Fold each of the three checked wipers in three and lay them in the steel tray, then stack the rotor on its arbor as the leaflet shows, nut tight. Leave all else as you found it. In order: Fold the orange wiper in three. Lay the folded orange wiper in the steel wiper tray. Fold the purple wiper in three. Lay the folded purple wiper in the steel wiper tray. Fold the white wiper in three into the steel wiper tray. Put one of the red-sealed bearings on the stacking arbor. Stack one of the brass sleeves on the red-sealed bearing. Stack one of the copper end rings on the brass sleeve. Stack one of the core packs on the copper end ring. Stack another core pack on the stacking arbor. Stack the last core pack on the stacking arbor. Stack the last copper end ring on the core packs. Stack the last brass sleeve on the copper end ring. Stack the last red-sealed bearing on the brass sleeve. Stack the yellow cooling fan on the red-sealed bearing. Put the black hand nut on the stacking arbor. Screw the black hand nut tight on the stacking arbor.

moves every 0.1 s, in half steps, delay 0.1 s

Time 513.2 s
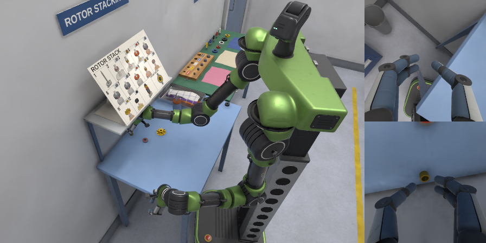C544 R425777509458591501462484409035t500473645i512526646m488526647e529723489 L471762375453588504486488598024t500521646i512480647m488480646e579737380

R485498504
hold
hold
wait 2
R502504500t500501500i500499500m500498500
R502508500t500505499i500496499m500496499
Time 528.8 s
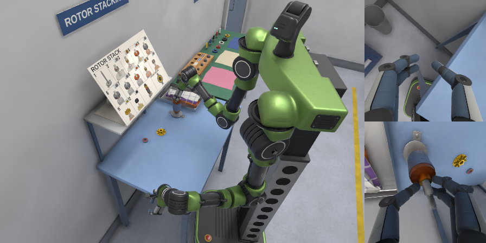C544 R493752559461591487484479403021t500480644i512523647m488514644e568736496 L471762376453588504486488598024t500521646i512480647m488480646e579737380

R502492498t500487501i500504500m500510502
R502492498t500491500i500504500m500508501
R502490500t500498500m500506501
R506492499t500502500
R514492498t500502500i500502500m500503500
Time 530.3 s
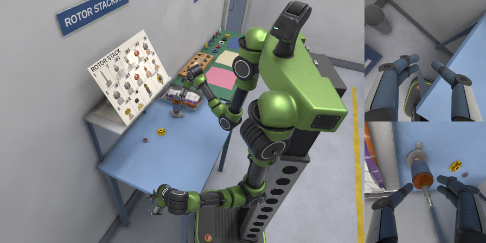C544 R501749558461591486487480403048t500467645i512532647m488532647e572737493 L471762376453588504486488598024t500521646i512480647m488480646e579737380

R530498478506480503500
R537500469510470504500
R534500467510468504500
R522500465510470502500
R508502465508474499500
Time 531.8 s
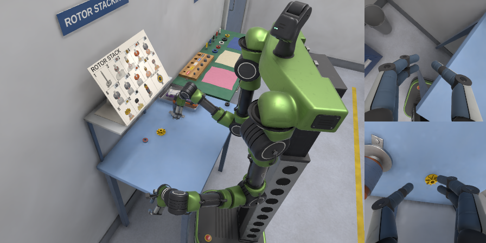C544 R492760525470594486512490401048t500467645i512532647m488532647e584737484 L471762376453588504486488598024t500521646i512480647m488480646e579737380

R437546439500494498500
R434546443500494498500
R432542445503494496500
R431540447501494496500
R429532448500494498500
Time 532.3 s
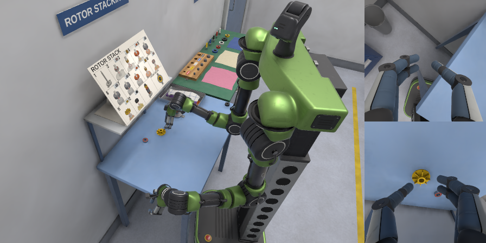C544 R478769513473595486516490402048t500467645i512532647m488532647e578737486 L471762376453588504486488598024t500521646i512480647m488480646e579737380

R427528448500496498500t500501500m500499500
R425524452500496498500
R422522453
R422518457500496500500
R421516459
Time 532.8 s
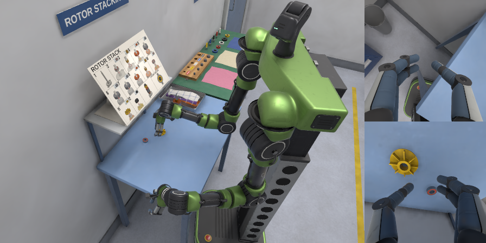C544 R463775503475596486518490402047t500468645i512532647m488531647e566737488 L471762375453588504486488598024t500521646i512480647m488480646e579737380

R427512464500496500500
R434508471
R445506477
R456502483i500499500
R470502487
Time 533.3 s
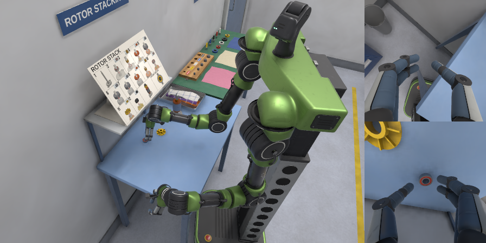C544 R449778497476596485520490403046t500468645i512532647m488531647e552734487 L471762375453588504486488598024t500521646i512480647m488480646e579737380

R479500491502498500500
hold
hold
R500498500500500500500
hold
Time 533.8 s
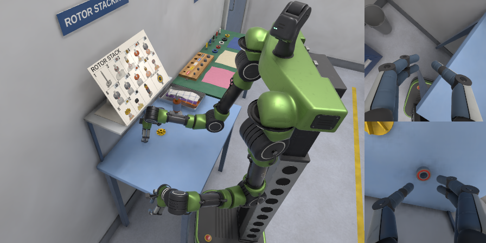C544 R445778495476596486521491403046t500468645i512531647m488531647e548733486 L471762375453588504486488598024t500521646i512480647m488480646e579737380

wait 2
R502502500
R502506500i500499500m500499500
R502510500498500500500t500501500
R504514501
R504516501t500504499i500497499m500497499
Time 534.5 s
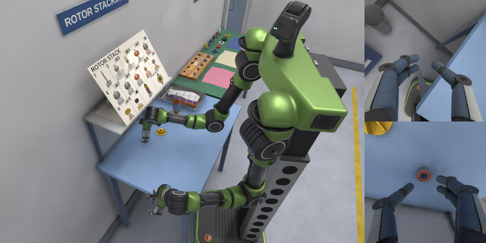C544 R445779495476596485521490403045t500468645i512530647m488531647e548732486 L471762375453588504486488598024t500521646i512480647m488480646e579737380

R504518501498500500500t500502500i500498500m500498500
R502518500t500503499i500497499m500497499
R502516500t500499500i500501500m500501500
R502514500t500503500i500498500m500498500
R502510500t500499501i500501501m500501501
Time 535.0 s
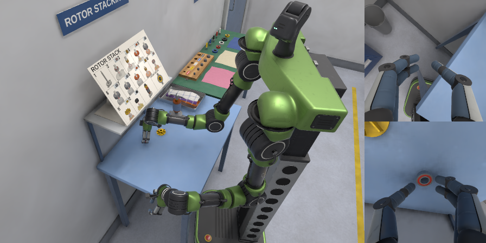C544 R445782495477596484521489403040t500471645i512528646m488528646e548733487 L471762375453588504486488598024t500521646i512480647m488480646e579737380

R502506500t500502500i500498500m500498500
Rt500499500i500501500m500500501
Rm500499500
Rt500498501i500501500
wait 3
Rm500501500
Rt500498501
hold
R502500500t500501500i500499500m500498500
Rt500505499i500496499m500495499
Rt500509497i500493498m500492498
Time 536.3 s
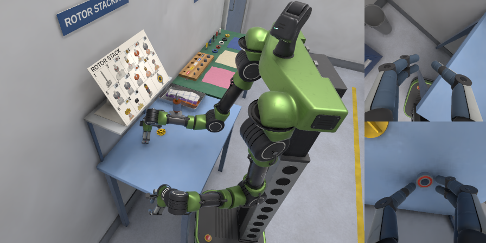C544 R445783495476596485521490403039t500472646i512528646m488528647e548733487 L471762375453588504486488598024t500521646i512480647m488480646e579737380

Rt500514496i500490498m500489497
Rt500512496i500491498m500491498
R502500500t500503500i500494500m500498500
Rt500500501i500495500m500502501
Rt500498501i500496499m500504501
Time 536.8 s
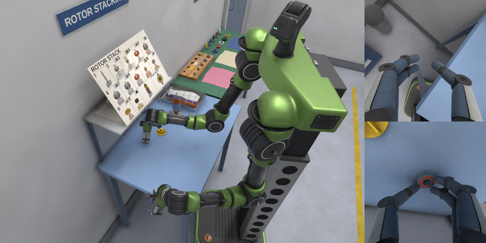C544 R445783495477596484521489403024t500480643i512525646m488517644e549733487 L471762375453588504486488598024t500521646i512480647m488480646e579737380

Ri500497499m500504501
Rt500499500
Ri500499500m500502501
Rt500499501m500502501
Rt500502500i500496500m500499500
Rt500507498i500492498m500495498
Rt500510496i500489497m500492497
Rt500508497i500491497m500494498
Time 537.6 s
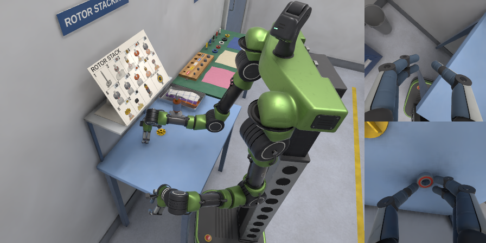C544 R445783495477596484521489403027t500478645i512524646m488521646e549733487 L471762375453588504486488598024t500521646i512480647m488480646e579737380

Rt500509497i500489497m500496499
hold
R500500498t500510498i500487497m500497500
hold
hold
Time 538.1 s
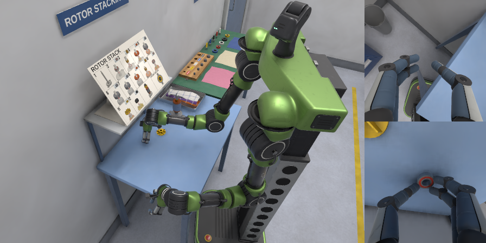C544 R445784495477596484521489403022t500480644i512525646m488514644e548733487 L471762375453588504486488598024t500521646i512480647m488480646e579737380

R502502500t500510496i500485496m500497499
hold
R502500500
R502500500
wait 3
R502502500t500507498i500488497m500499500
Rt500505500i500490498m500501501
R502504500t500503500i500491498m500503501
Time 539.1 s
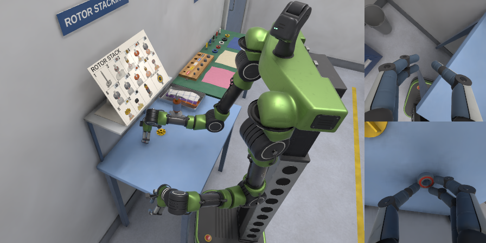C544 R445784495477596484521489403021t500480644i512525646m488513644e548733487 L471762375453588504486488598024t500521646i512480647m488480646e579737380

R500504500496500499500t500502500i500492499
R500506500492500497500t500501500m500504501
R500506502490500496500i500493499
R502506502492500497500
Rt500500501m500502501
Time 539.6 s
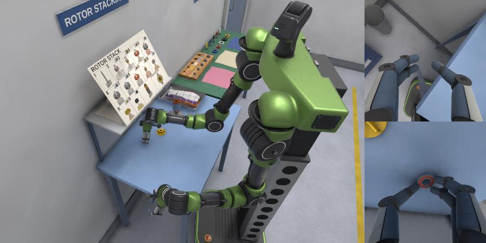C544 R445783495478596481521486403024t500480645i512525647m488517645e548732487 L471761375453588504486488598024t500521646i512480647m488480646e579737380

R502504500i500494499
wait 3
Rt500502499i500490497m500498499
R502504500t500506498i500487496m500496498
Rm500495498
Rm500497499
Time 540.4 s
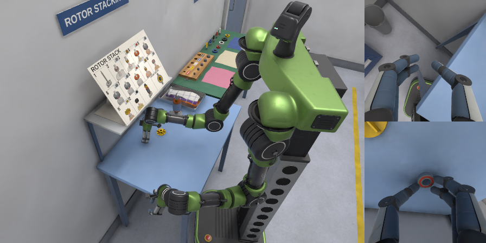C544 R445783495478596480521485403024t500480645i512525647m488517645e547732487 L471762375453588504486488598024t500521646i512480647m488480646e579737380

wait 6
Rt500504500i500490498m500501501
R502504500502500500500t500503500i500491498m500502501
R502506498506500503500t500502500i500492498m500503501
R502506498508500503500t500501500i500493498
hold
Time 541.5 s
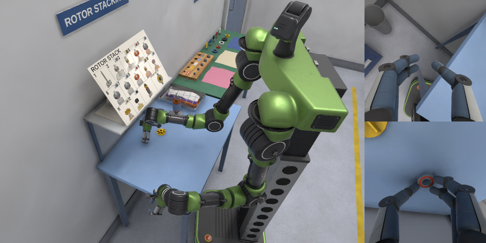C544 R445783495477596482521487403023t500480645i512525647m488516645e548732487 L471762375453588504486488598024t500521646i512480647m488480646e579737380

R502504500i500494499m500502501
Rt500501500
hold
Rt500500501m500501500
hold
Ri500494499
R502506500
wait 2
Rt500503499i500490498m500498500
Rt500505498i500489497m500497499
R502504500t500506498i500488497m500496499
hold
R502504500t500506498i500487497m500497499
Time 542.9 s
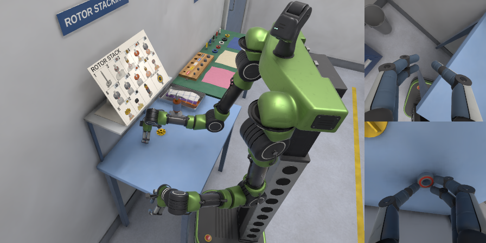C544 R445783495477596484521489403023t500480645i512525647m488516645e548733487 L471762375453588504486488598024t500521646i512480647m488480646e579737380

hold
Ri500488497
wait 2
R502502500
R502500500
R502496500
R502492500
R502488500
R502484500
R502480500
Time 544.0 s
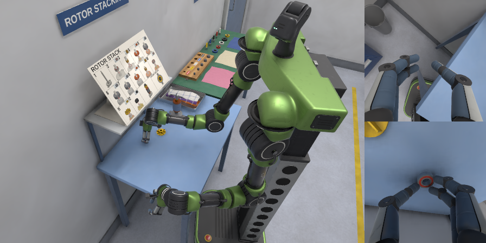C544 R445783495477596483521488403021t500480645i512524647m488513644e548733487 L471762375453588504486488598024t500521646i512480647m488480646e579737380

R502480500i500494499m500501501
R502478500t500501500i500497499m500503501
R502480500m500504501
R502486500i500497499
Ri500496499
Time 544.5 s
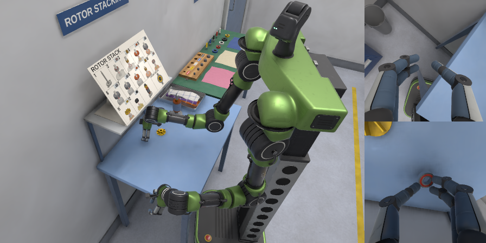C544 R445779495477596484521488403020t500482644i512522646m488516645e548732487 L471762375453588504486488598024t500521646i512480647m488480646e579737380

hold
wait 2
R502500500
R502502500
R502506500
R502508500
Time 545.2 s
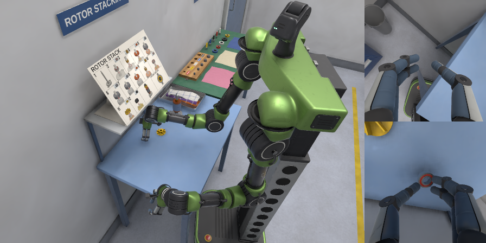C544 R445779495477596484521488403021t500481645i512521646m488517646e548732487 L471762375453588504486488598024t500521646i512480647m488480646e579737380

R502510500
R502512500
R502512500
R502510500
R502508500
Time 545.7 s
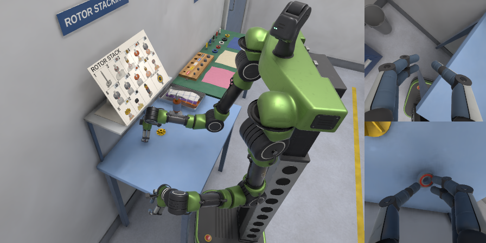C544 R445781495477596484521488403021t500481645i512521646m488517646e548732487 L471762375453588504486488598024t500521646i512480647m488480646e579737380

R502506500
R502504500
R502504500
R502506500
R502498500
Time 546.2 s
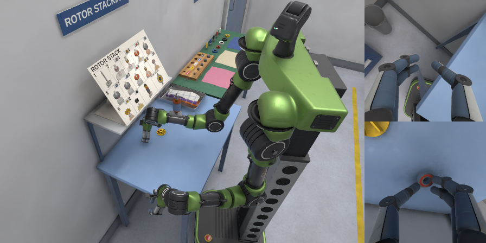C544 R445782495477596483521488403021t500481645i512521646m488517646e548733487 L471762375453588504486488598024t500521646i512480647m488480646e579737380

hold
hold
hold
hold
hold
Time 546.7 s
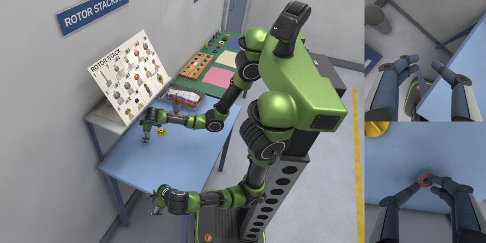C544 R445782496477596483521488403021t500481645i512521646m488517646e548733487 L471762375453588504486488598024t500521646i512480647m488480646e579737380

Rt500501500i500498500
Ri500499500
Rt500499500i500501500m500501500
Rt500498500i500503500m500503500
Rt500496500i500504500m500504500
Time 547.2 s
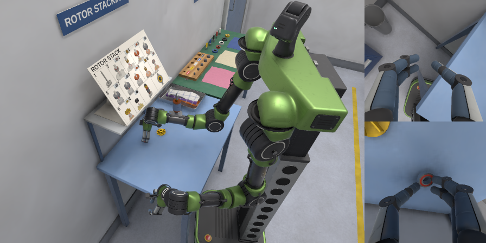C544 R445782496477596483521488403022t500480645i512522647m488518646e548733487 L471762375453588504486488598024t500521646i512480647m488480646e579737380

Rt500496500m500505500
Rt500496501i500501500m500504501
Rm500503501
Rt500495501i500503500m500505501
Rt500495500m500505500
R502498500
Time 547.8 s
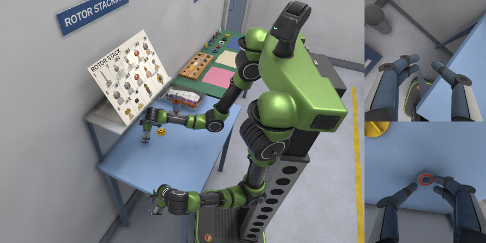C544 R445782496477596484521488403033t500475646i512526647m488524647e548733487 L471762375453588504486488598024t500521646i512480647m488480646e579737380

R502498498502496498500
R504498499505492497500t500499500i500501500
R504498499507488493500m500501500
R504498499509484491500t500499500i500501500m500501500
R504498499510482489500
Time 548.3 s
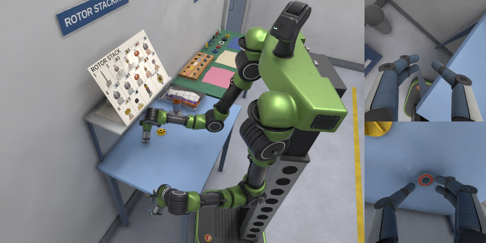C544 R446782495479597485524490403040t500471646i512528647m488528646e548732487 L471762375453588504486488598024t500521646i512480647m488480646e579737380

R504500499512480488500t500499500i500501500m500501500
R504500499512480488500t500499500m500501500
R504500499512480488500t500499500i500501500m500502500
R504500499512480488500t500499500i500501500
R505500497510480487500m500501500
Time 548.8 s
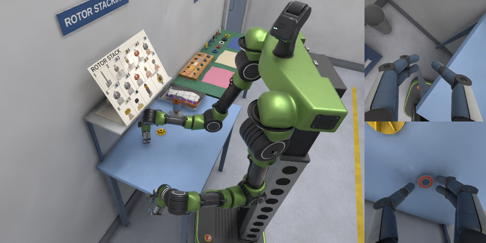C544 R446782495489599490536495407043t500469646i512529647m488529646e545732486 L471762375453588504486488598024t500521646i512480647m488480646e579737380

R504498499509484491500
R502498498507488493500
hold
hold
R502498500500498500500
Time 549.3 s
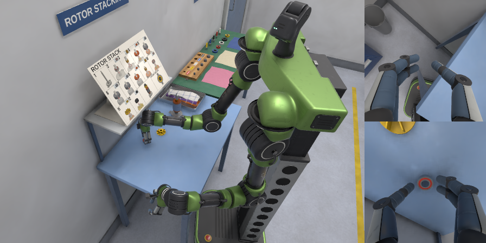C544 R447782495496600496546498411044t500469646i512530647m488530646e544731485 L471762375453588504486488598024t500521646i512480647m488480646e579737380

hold
hold
R502500500
R502502500
R502504500500500498500m500499500
R502506500501500496500
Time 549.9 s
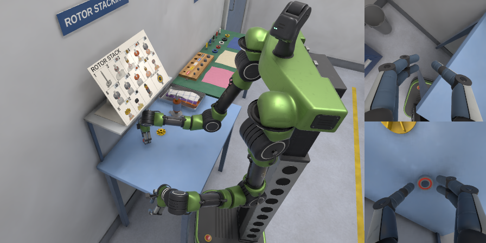C544 R447782495496600496546498411044t500469646i512530647m488530646e544731485 L471762375453588504486488598024t500521646i512480647m488480646e579737380

R500506502t500501500i500499500m500499500
R500508502501500496500
R500506502
hold
hold
